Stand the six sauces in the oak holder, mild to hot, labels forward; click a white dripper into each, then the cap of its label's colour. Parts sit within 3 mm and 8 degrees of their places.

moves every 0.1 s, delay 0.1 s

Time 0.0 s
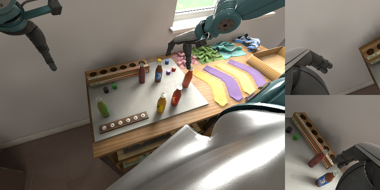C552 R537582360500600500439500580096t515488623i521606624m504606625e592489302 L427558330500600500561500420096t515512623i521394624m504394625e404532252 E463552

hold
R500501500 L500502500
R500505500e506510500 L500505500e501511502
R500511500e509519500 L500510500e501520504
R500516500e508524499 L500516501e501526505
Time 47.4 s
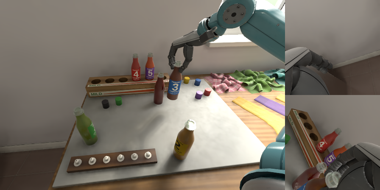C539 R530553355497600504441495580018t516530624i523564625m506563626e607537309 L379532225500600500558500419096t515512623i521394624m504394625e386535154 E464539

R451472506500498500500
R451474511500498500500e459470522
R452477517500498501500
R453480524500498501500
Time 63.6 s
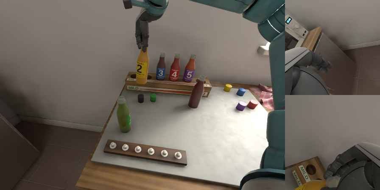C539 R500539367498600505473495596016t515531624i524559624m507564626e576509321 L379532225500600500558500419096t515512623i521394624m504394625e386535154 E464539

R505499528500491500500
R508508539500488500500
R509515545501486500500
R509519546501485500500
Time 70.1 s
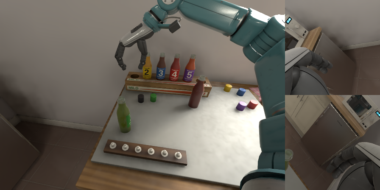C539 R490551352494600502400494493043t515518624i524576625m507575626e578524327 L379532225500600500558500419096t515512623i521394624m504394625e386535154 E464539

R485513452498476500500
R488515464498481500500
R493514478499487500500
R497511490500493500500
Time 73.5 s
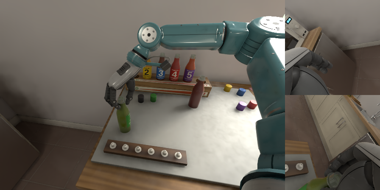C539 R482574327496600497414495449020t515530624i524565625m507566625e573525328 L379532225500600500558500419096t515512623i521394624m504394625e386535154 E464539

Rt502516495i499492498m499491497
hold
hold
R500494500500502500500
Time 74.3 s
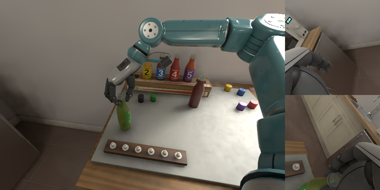C539 R483571328496600497412495453018t516531624i524563625m506565625e574523328 L379532225500600500558500419096t515512623i521394624m504394625e386535154 E464539

R504481545500532500500
R504484546500533500500
R504485545501533500500
R503487545501533500500
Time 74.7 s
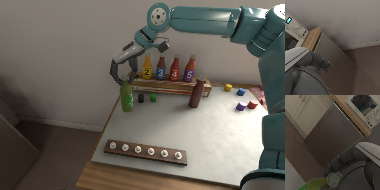C539 R484562348495600499400495499018t516531624i524563625m506565625e577518325 L379532225500600500558500419096t515512623i521394624m504394625e386535154 E464539

R503488544501534500500e494488497
R504489544501534500500
R503489544501534500500
R503488545501533500500t500515495
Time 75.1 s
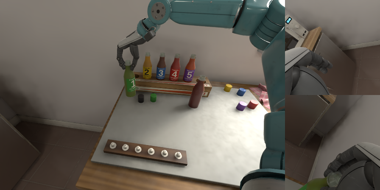C539 R486557366495600501411495546018t516532624i524563625m506565625e574513324 L379532225500600500558500419096t515512623i521394624m504394625e386535154 E464539

R503489545501533500500
R503491547501534499500
R503492548501533499500e462495504
R503495547501531499500e460506508
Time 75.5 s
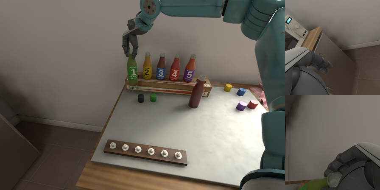C539 R487553385497600503443495582018t515531624i524563625m506565625e563506323 L379532225500600500558500419096t515512623i521394624m504394625e386535154 E464539

R503499543501528500500e461513509
R501505529500521500500e469514507
R500508515500513500500e483511504
R500506505501506499500e492506503
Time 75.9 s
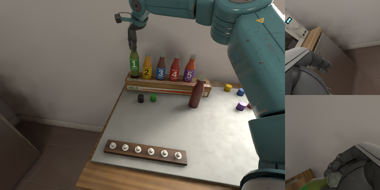C539 R489553403498600504478495598018t515531624i524563625m506565625e548511327 L378533225500600500558500419096t515512623i521394624m504394625e387535154 E464539

R500501501501502499500
hold
hold
hold
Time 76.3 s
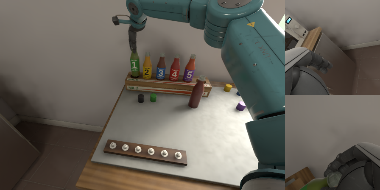C539 R489554404499600505484495599018t515532624i524563625m506565625e546512327 L379532225500600500558500419096t515512623i521394624m504394625e386535154 E464539

R499501500
R497502500
R497503500e499505502
R497503499e500505502
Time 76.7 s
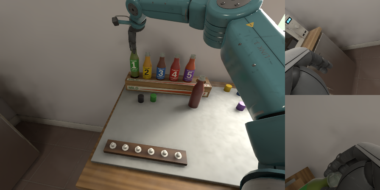C539 R488555404499600505484495599018t515532624i524563625m506565625e546512327 L379532225500600500558500419096t515512623i521394624m504394625e386535154 E464539

R499505500e502505501
R499506500
R499507500
R500507499
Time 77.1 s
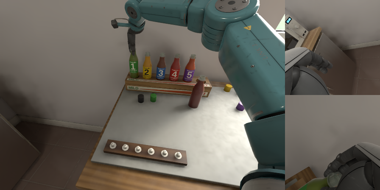C539 R487557404499600505484495599018t515532624i524563625m506565625e546515328 L379532225500600500558500419096t515512623i521394624m504394625e386535154 E464539

hold
hold
R500499500
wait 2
R501504499
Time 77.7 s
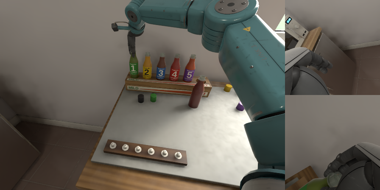C539 R487559404499600505484495599018t515532624i524563625m506565625e546515329 L379532225500600500558500419096t515512623i521394624m504394625e386535154 E464539

R501509499
R501510499
R501508500t500511496i499494498m501493497
R501504500t500504499i499498499m500498499
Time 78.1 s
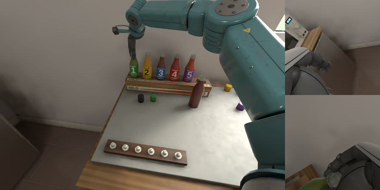C539 R487562404500600505484495599018t515532624i524563625m506565625e547516329 L379532225500600500558500419096t515512623i521394624m504394625e386535154 E464539

Rt500499500i500501500m500501500
Ri500502500m499502500
R500501500t500499500i500502500m500502500
Rt500498500i500503500m500503500
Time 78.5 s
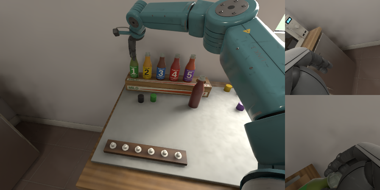C539 R488563404499600505484495599022t515529624i524565625m505567625e548516329 L379532225500600500558500419096t515512623i521394624m504394625e386535154 E464539

Rt500493500i500506500m500506500
Rt500491500i500507500m500505500
Rt500492500
Rt500497500m501501500
R500499500t500498500i500502500m501501500
